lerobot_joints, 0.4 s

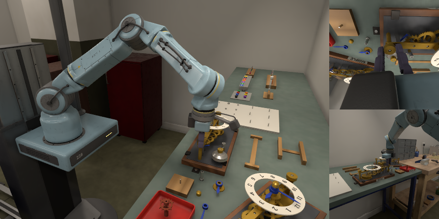R joints -29 50 -47 83 18 74 122, 646 29 93, 0 -1 -100, -22 98 -1, 24. Torso joints 534. Base. Camera 781 -530 461, -39 83 -41, 91 42 0
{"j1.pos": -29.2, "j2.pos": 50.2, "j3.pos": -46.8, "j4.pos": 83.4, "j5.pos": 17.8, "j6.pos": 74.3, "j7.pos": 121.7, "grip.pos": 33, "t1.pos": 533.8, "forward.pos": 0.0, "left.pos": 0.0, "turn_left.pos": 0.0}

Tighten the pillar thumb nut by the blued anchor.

{"j1.pos": -25.1, "j2.pos": 48.5, "j3.pos": -39.7, "j4.pos": 81.5, "j5.pos": 12.7, "j6.pos": 72.3, "j7.pos": 102.6, "grip.pos": 47, "t1.pos": 533.9, "forward.pos": 0.0, "left.pos": 0.0, "turn_left.pos": 0.0}
